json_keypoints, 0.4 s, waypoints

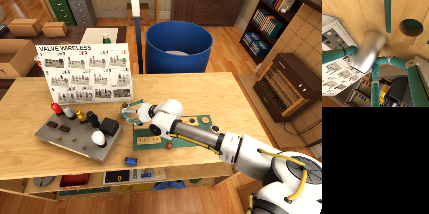R 630 -379 53, 68 44 -59, -58 81 -6, 29, tips 0 -49 199, 2 5 198, -7 4 198. Base. Camera 185 -302 674, 50 -33 -80, -50 -87 4
{"arm": {"points": [549.0, -432.5, 124.0, 644.3, -399.1, 54.8, 615.9, -359.6, 51.9], "thumb": [0.0, -49.5, 198.7], "index": [1.6, 4.7, 198.0], "middle": [-6.8, 3.9, 198.4]}, "base": [0.0, 0.0, 0.000]}

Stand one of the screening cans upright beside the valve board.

{"arm": {"points": [548.7, -433.0, 121.2, 642.3, -397.0, 52.1, 617.7, -362.7, 49.5], "thumb": [0.0, -43.4, 198.2], "index": [-3.5, 0.7, 196.0], "middle": [-2.3, -0.7, 196.9]}}
